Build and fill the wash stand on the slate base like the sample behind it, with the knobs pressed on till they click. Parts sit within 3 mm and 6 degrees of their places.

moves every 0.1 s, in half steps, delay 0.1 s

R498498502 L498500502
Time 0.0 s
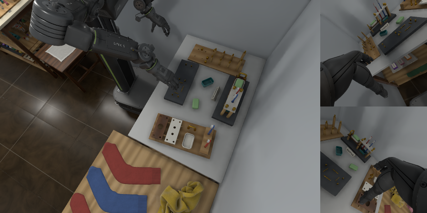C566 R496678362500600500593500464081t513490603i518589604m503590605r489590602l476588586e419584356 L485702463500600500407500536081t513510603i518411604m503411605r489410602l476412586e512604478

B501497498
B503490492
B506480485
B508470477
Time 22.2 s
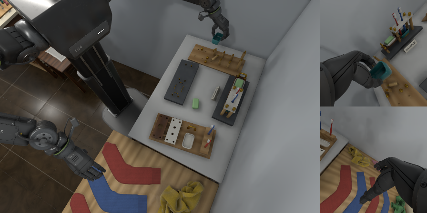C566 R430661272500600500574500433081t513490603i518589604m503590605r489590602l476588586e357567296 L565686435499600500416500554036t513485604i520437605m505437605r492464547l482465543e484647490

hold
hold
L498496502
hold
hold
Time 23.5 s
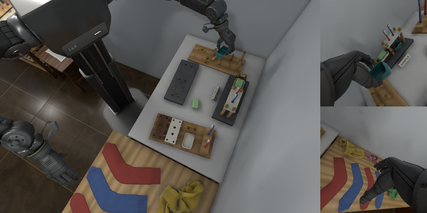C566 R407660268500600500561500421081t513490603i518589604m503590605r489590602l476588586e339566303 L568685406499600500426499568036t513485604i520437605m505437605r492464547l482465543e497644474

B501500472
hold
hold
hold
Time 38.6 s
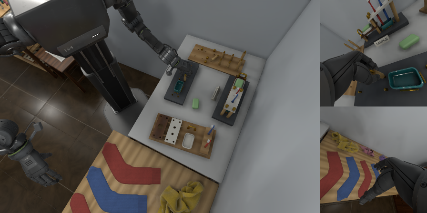C566 R394660268500600500554500416081t513490603i518589604m503590605r489590602l476588586e330566309 L521723398501600501400501502009t513473604i520453606m505450605r491464547l482465542e450673458

L500514502
L500512502
L500512502e509498505
L498512502e516496510
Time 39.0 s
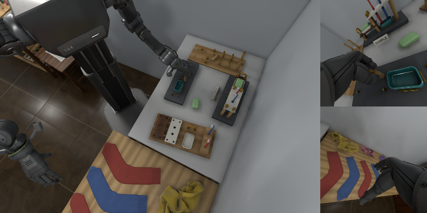C566 R394660268500600500554500416081t513490603i518589604m503590605r489590602l476588586e330566309 L521726398501600501400501502009t513473604i520453606m505450605r491464547l482465542e450673457

L498512502e513496508
L500512502
L500508502
hold
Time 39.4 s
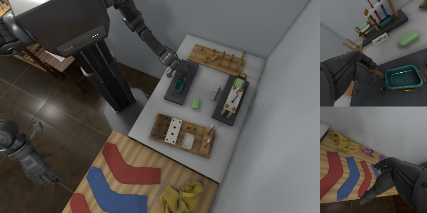C566 R394660268500600500554500416081t513490603i518589604m503590605r489590602l476588586e330566309 L521728398501600501400501502009t513473604i520453606m505450605r491464547l482465542e452673458

hold
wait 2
Lt500495499i499503499m500503499
L498500502t500499500i500499500m500501500
Lt500501500m500499500
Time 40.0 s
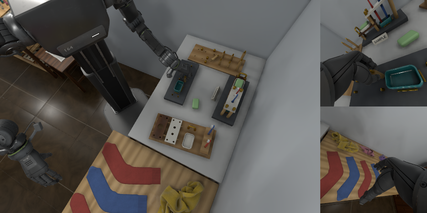C566 R394660268500600500554500416081t513490603i518589604m503590605r489590602l476588586e330566309 L521728398501600501400501502009t513473604i520453606m505450605r491464547l482465542e452673458

L498498502t500501500i500498500m500498500
L501488504t500502500i500498500m500498500
L501476504t500499500i500501500m500501500
L501454504t500505500i500495500m500495500r500500501l500500501
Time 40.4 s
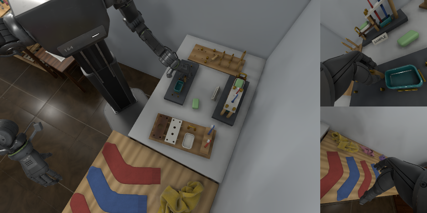C566 R394660268500600500554500416081t513490603i518589604m503590605r489590602l476588586e330566309 L521728398501600501400501502013t512475604i520450606m505448606r491464547l482465542e452673458

L503436504500502500500t500506500i500491500m500493500r500500503l500501503
L518430511500506500500r500503504l501503503
L540438524500512500500t500501500r500501505l500501503
L570452541500520500500l500500502e565466550
